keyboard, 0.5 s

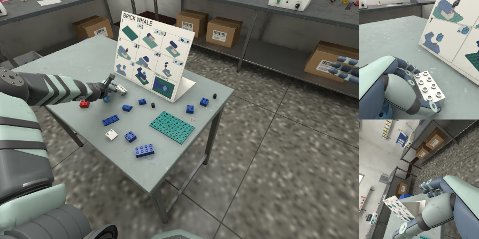R 360 186 312, -89 -17 43, 33 42 85, 81, tips 13 -10 103, 18 89 104, 3 90 105, -11 90 102. L -292 511 628, 53 71 47, 67 -1 -74, 42, tips 13 -2 104, 13 -77 105, 5 -37 63, -9 -33 56. Base. Camera 1331, 0 76 65, 100 0 0

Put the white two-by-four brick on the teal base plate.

L> d1 f1 x17 thumb 0 -6 0 index 0 5 1 middle 0 0 -7 ring 0 0 -5
